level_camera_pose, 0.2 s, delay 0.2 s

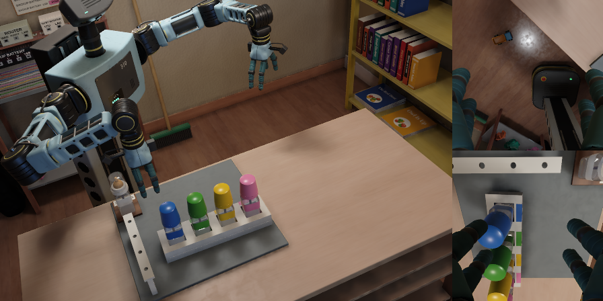R -323 854 915, 0 100 -1, -39 1 92, 79, tips 18 -48 131, 19 48 131, -19 48 131, -19 -48 131. L 34 853 1399, 0 100 0, -46 0 -89, 112, tips 19 66 131, 19 -66 131, -19 -66 131, -19 66 131. Base. Camera 1107, -7 64 76, 99 11 0
R419713479500600499461501592079t500500500i500500500m500500500r500500500 L509713600500600500454500411112t500500500i500500500m500500500r500500500 B500500500

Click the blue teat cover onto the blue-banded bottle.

done
